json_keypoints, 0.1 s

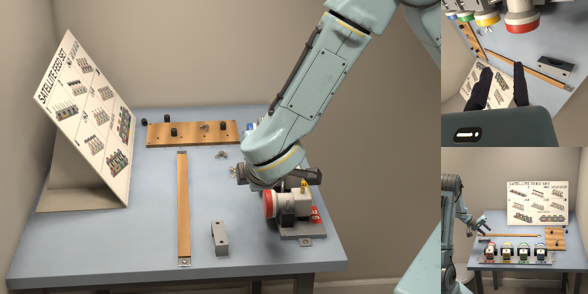R 469 205 121, 46 -46 -76, -55 52 -65, 35. Base. Camera -3 929 692, 53 -69 -49, -80 -61 -1
{"arm": {"points": [414.3, 260.3, 212.1, 484.5, 190.2, 139.3, 454.3, 219.0, 103.2]}, "base": [0.0, 0.0, 0.000]}

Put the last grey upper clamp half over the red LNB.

{"arm": {"points": [397.8, 296.2, 199.1, 481.3, 226.3, 141.5, 443.5, 235.2, 102.3]}, "base": [-0.1, 0.1, 0.000]}
